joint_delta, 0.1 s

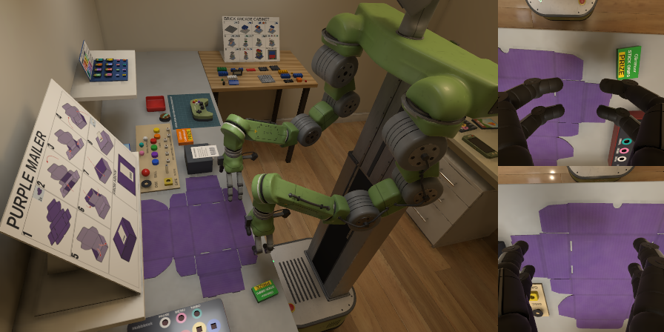R joints -10 -31 71 72 121 146 43, 424 -137 923, 0 -1 -100, 2 100 -1, 126, tips 18 -74 147, 18 74 147, -18 74 147, -18 -74 147. L joints -13 -30 61 83 117 151 39, 404 124 914, 0 0 -100, 1 100 0, 40, tips 18 28 131, 18 -28 130, -18 -28 130, -18 28 130. Torso joints 759. Base. Camera 682 631 1767, -28 -68 -68, -95 29 11

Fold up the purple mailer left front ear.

R498493503507498501501500i500500500m500500500r500500500 L500492502508500501500501t500500499i500500500m500500500r500500500 B528492478
